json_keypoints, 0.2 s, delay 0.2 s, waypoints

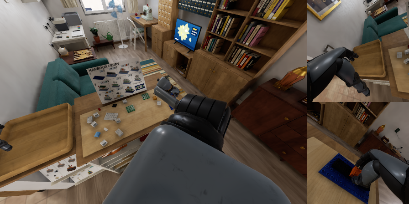R 270 -650 59, 0 0 -100, -57 -82 0, 26, tips 17 24 123, 25 67 125, 6 66 125, -13 42 57. L 596 107 362, 0 0 -100, -100 0 0, 96, tips 17 13 122, 29 -106 123, 6 -107 125, -18 -107 121. Base. Head -58 51. Camera 91 -65 707, 34 -53 -78, -85 -53 0
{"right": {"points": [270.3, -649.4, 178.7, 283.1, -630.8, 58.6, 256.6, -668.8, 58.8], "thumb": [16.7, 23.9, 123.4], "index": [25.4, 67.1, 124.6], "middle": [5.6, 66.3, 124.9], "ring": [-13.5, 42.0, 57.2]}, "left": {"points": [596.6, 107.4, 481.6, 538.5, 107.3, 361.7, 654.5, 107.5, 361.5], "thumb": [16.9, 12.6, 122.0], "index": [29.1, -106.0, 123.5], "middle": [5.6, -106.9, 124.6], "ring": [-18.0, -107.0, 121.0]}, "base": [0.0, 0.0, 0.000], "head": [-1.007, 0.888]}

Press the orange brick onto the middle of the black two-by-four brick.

{"right": {"points": [271.0, -650.3, 178.6, 281.4, -637.7, 58.6, 262.7, -664.5, 58.6], "thumb": [17.9, 41.1, 119.3], "index": [24.5, 59.2, 122.5], "middle": [5.6, 56.8, 121.6], "ring": [-13.2, 41.3, 57.8]}, "left": {"points": [596.9, 107.3, 482.0, 538.8, 107.2, 362.0, 654.8, 107.3, 361.9]}, "base": [-0.1, 0.0, -0.001]}
